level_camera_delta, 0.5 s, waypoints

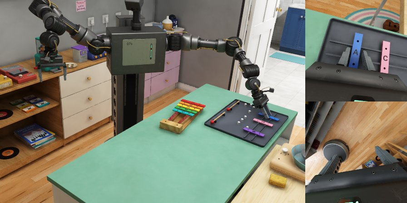R -492 662 1569, 0 100 0, -95 0 -30, 110. L 734 885 1684, 49 79 -37, -61 0 -79, 36. Base. Camera 1688, 2 44 90, 100 -5 0

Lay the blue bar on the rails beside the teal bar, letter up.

L500501500500500500464
